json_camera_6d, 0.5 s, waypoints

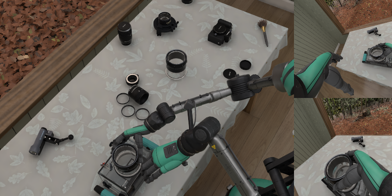R -76 220 1428, -23 97 7, -93 -24 26, 95, tips 14 -7 124, 21 104 123, 4 100 125, -12 99 121, -28 99 105. L 53 200 1094, 5 59 81, 98 -17 7, 96, tips 15 12 123, 21 -106 124, 4 -106 125, -13 -107 122, -28 -104 102. Camera 1446, -5 -59 -81
{"right": {"position": [-0.076, 0.220, 1.428], "rotation": [-0.271, 0.002, -0.963, -0.935, -0.240, 0.262], "gripper": 0.095, "thumb": [0.014, -0.007, 0.124], "index": [0.021, 0.104, 0.123], "middle": [0.004, 0.100, 0.125], "ring": [-0.012, 0.099, 0.121], "little": [-0.028, 0.099, 0.105]}, "left": {"position": [0.053, 0.200, 1.094], "rotation": [-0.176, -0.789, 0.589, 0.983, -0.169, 0.067], "gripper": 0.096, "thumb": [0.015, 0.012, 0.123], "index": [0.021, -0.106, 0.124], "middle": [0.004, -0.106, 0.125], "ring": [-0.013, -0.107, 0.122], "little": [-0.028, -0.104, 0.102]}}

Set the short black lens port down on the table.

{"right": {"position": [-0.079, 0.213, 1.417], "rotation": [-0.272, 0.004, -0.962, -0.934, -0.240, 0.263], "gripper": 0.079, "thumb": [0.016, 0.035, 0.124], "index": [0.020, 0.079, 0.128], "middle": [0.005, 0.079, 0.124], "ring": [-0.013, 0.091, 0.122], "little": [-0.028, 0.094, 0.107]}, "left": {"position": [0.052, 0.201, 1.095], "rotation": [-0.176, -0.789, 0.589, 0.983, -0.170, 0.067], "gripper": 0.096, "thumb": [0.015, 0.012, 0.123], "index": [0.021, -0.106, 0.124], "middle": [0.004, -0.106, 0.125], "ring": [-0.013, -0.107, 0.122], "little": [-0.028, -0.104, 0.102]}}
